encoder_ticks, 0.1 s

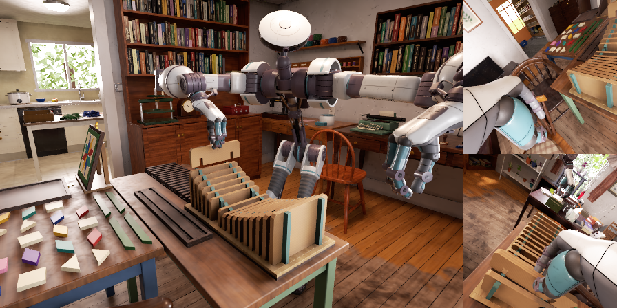R joints 122 46 -94 114 97 -52 -7, 645 -24 256, -1 -1 -100, 29 96 -1, 8, tips 20 45 154, 31 73 154, 6 73 155. L joints 109 66 -70 63 108 -72 -47, 805 616 281, 0 0 -100, -76 65 0, 17, tips 19 -40 153, 30 -78 155, 6 -78 155. Torso joints 428. Base. Camera 1430 637 487, -77 -58 -26, -59 80 -1
3441,2574,979,3342,3152,1457,1966,8,20,45,154,31,73,154,6,73,155,3288,2801,1247,2762,3276,1225,1510,17,19,-40,153,30,-78,155,6,-78,155,428,0,0,2048

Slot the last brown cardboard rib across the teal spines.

3436,2501,971,3302,3121,1475,2008,0,22,62,149,30,63,151,7,66,151,3288,2801,1247,2762,3277,1225,1510,17,19,-40,153,30,-78,155,6,-78,155,427,0,0,2048
